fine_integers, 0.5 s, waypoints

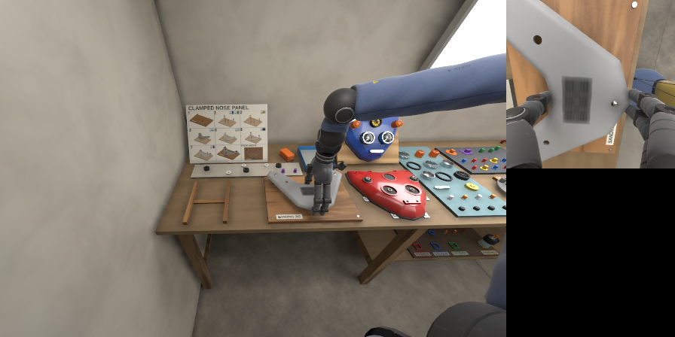R 570 -331 69, 0 0 -100, -99 14 0, 130, tips 0 -78 177, 15 74 178, -15 74 178. Base. Camera 139 -22 600, 76 -13 -64, -17 -99 0
57010,-33088,6903,20556,-23756,-35,12953,0,-7814,17733,1517,7389,17827,-1517,7389,17819,0,0,0

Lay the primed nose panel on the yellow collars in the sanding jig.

57027,-33106,5678,20564,-23769,-12,11454,0,-5472,18010,1517,5660,17982,-1517,5659,17985,-2,-2,1
